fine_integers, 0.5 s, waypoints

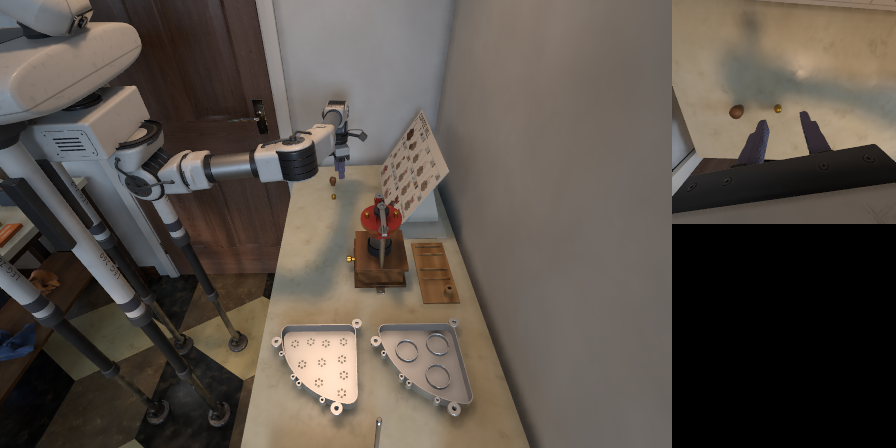R 687 343 131, -1 -2 -100, 27 -96 1, 44. Base. Camera 720 -667 786, -4 74 -67, 100 1 -5
68694,34298,13051,30987,4270,-188,4385,0,0,0

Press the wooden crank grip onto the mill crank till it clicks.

65417,44544,7214,28996,11898,-133,4385,12,-7,0
